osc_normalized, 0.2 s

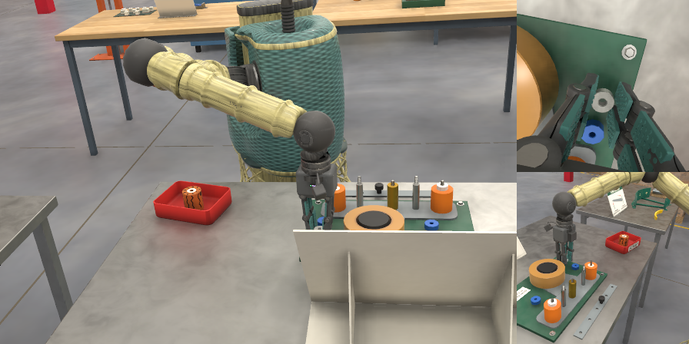R 819 -148 38, 0 -1 -100, -49 -87 1, 23. Camera 1928 -448 754, -89 14 -44, 20 97 -10

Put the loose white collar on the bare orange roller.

[-0.152, 0.105, 0.155, 0.003, 0.001, 0.014, 0.77]
